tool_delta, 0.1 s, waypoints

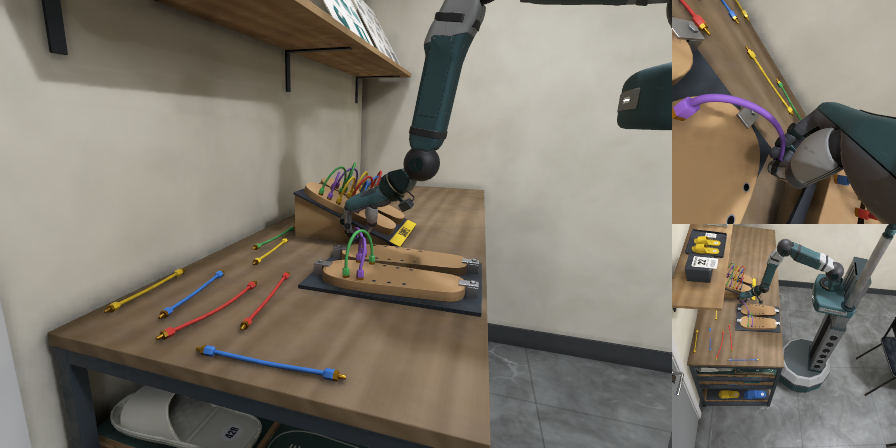R 54 265 931, -8 96 28, -95 -16 27, 3, tips 16 38 123, 23 54 125, 6 58 125. Base. Camera 307, 0 25 97, 100 -1 0

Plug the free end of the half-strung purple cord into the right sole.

R498502491500510515497t500508498i499497498m500496498 B500500500
